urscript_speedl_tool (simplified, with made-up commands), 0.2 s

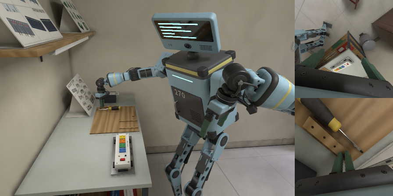R -384 677 1602, 0 100 -1, -42 -1 -91, 8. L 242 352 639, -17 97 19, -74 0 -67, 110. Base. Camera 715, 1 35 94, 100 -2 0

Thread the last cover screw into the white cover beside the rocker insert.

right: speedl(in_tool([0.000, 0.001, -0.040, 0.00, 0.00, 0.00]), a=5)
right: rq_move(255)
left: speedl(in_tool([0.000, 0.000, 0.000, 0.00, 0.00, 0.00]), a=5)
left: rq_move(0)
set_base([0.000, 0.000, 0.00])
